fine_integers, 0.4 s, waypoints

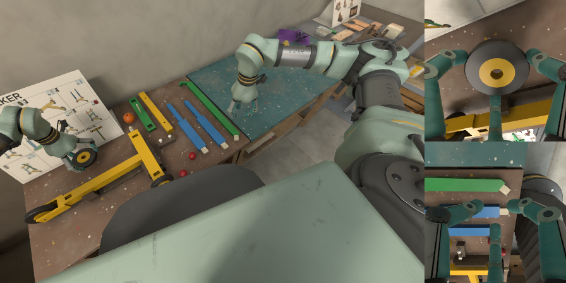R 451 -288 159, 0 0 -100, -96 27 0, 37, tips 0 -27 146, 23 13 147, -23 13 146. L 538 361 60, 0 0 -100, 42 -91 0, 85, tips 0 53 147, 43 -24 146, -43 -24 147. Base. Camera 89 -25 649, 48 -19 -86, -37 -93 0
45074,-28784,15903,19025,-24980,10,3730,0,-2696,14649,2308,1349,14667,-2271,1317,14629,53761,36052,6045,30647,6748,35,8473,0,5319,14653,4260,-2392,14649,-4273,-2408,14652,0,0,0

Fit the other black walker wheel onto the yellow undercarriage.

45214,-27673,16658,19910,-24553,-217,4518,0,-3096,14649,2608,1549,14667,-2671,1517,14629,53643,34711,6754,30605,6760,-164,7035,0,4395,14588,2937,-1717,14447,-2946,-1739,14451,-27,20,-2
